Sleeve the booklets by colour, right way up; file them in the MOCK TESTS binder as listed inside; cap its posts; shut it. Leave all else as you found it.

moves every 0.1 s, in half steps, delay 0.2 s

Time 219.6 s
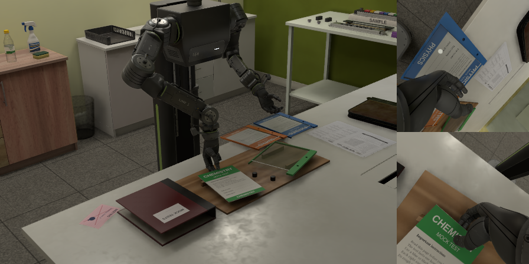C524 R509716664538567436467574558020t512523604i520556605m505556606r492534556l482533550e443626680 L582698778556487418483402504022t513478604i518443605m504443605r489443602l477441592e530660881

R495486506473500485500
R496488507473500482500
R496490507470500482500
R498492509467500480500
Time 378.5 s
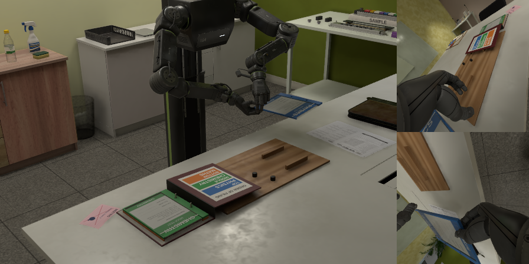C524 R560697768592470474527595486001t514533604i518547605m506547605r490545601l477544592e458658753 L555688742501600492489508599034t512484604i520437606m505437605r492466556l482467550e595634830

R453504374483492507500
R450500374484494510500
R449498376485494511500
R447498377485494514500 L507498501
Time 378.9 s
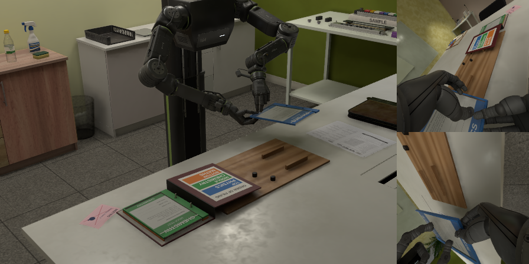C524 R552698745594471481525594478001t514533604i518547605m506547605r489544601l477544592e448648748 L555688742501600492489508599034t512484604i520437606m505437605r492466556l482467550e595634831

R445498378487494515500r501496499 L545498488500492500500
R443496379487494518500e469470497 L586498474500486500500
R439494381489494519500e476468495 L614498464500482500500
R441494388490496521500 L623498462497480500500
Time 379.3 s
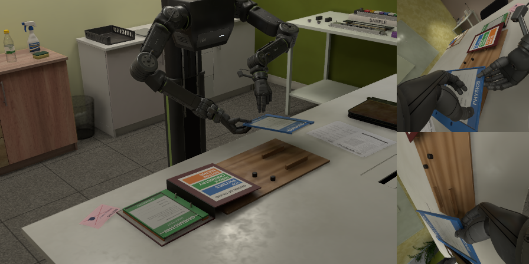C524 R543698723597478488518594472001t514533604i518547605m506547605r490544601l477544592e440641746 L559688740501600492486508599034t512484604i520437606m505437605r492466556l482467550e595634831

R456496422494498516500 L626498461497480500500
L621498465498480499500
L583498477498486499500
R500498503 L540498490498492499500
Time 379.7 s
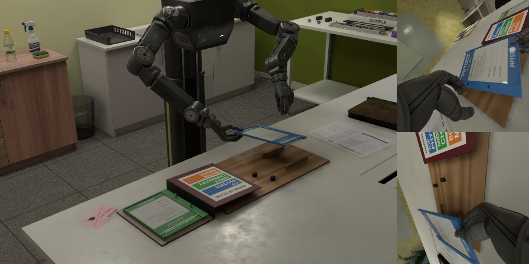C524 R534698706599488491508594467001t514533604i518547605m506547605r490543601l477544592e437635744 L580688733502600492475508596034t512484604i520437606m505437605r492466556l482467550e596632831

L511498499
R502496504
Rt504542470m499485491
hold
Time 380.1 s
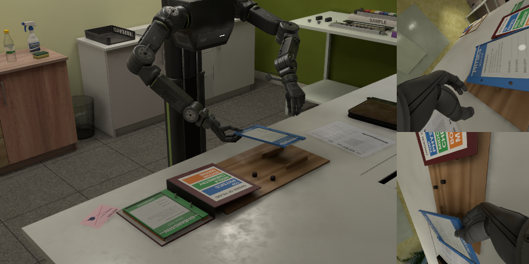C524 R533698705599489491508594467001t515533604i518547605m506546605r490543601l477544592e437634744 L588688730502600492470509595034t512484604i520437606m505437605r492466556l482467550e595632830

Rm500486492
R502496507m501489494
hold
R502496507t504542470i498476487m503491496
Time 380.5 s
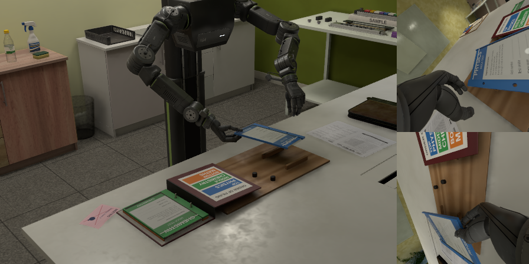C524 R534698705599489491508594467001t514533604i518548605m501545604r490542601l477544592e438634744 L588688730503600492470509595034t512484604i520437606m505437605r492466556l482467550e595632830

hold
hold
Rt503541471m503489495
hold
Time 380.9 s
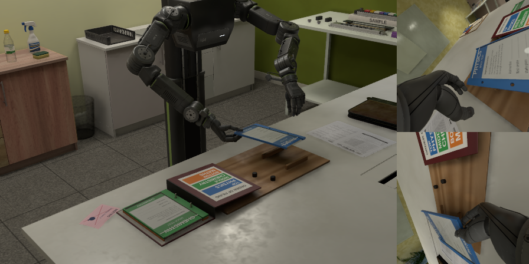C524 R534698705599489491508594467001t515533604i518548605m502546604r490543601l477544592e437634744 L588688730503600492470509595034t512484604i520437606m505437605r492466556l482467550e595632830

Rm501487493 B501498500
Rm498484490 B503492498
B505484496
Rt503541471m501487493 B508476493
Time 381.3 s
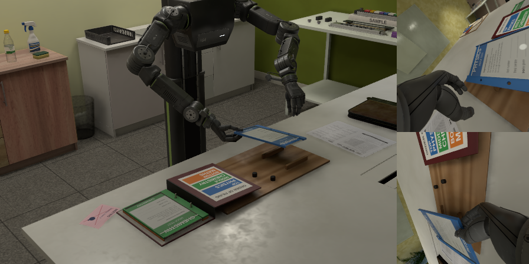C524 R534698705599489491508594467001t514533604i518548605m504546605r490543602l477544592e437634744 L588688730503600491470509595034t512484604i520437606m505437605r492466556l482467550e595632829

B511468491
B513461489
Rt502541471m499485491 B515455488
B517449487
